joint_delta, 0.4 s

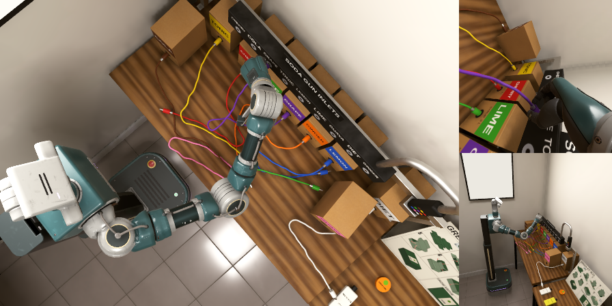R joints 68 21 -36 77 70 -79 -67, 693 -37 278, 56 3 -83, -4 100 0, 8, tips 16 31 124, 16 63 126, 6 46 63, -10 43 56, -22 41 51. Torso joints 731. Base. Camera 390 -239 1338, 6 6 -100, 77 -63 1

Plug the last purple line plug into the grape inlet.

R498501500502500499502505t499496500i499503499m500498506r500498505l500499505 B500500500
